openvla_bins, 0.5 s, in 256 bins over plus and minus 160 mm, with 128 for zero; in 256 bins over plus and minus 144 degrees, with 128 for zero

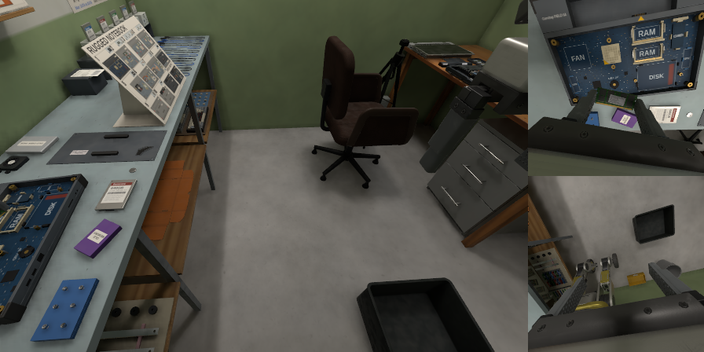R 258 -20 258, 0 69 73, 100 -2 2, 110. L -507 82 385, 0 69 72, 20 -71 68, 67. Base. Camera 1314, 0 -69 -72

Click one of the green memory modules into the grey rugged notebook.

128 128 128 128 128 128 255 112 124 147 128 124 124 131 128 128 128
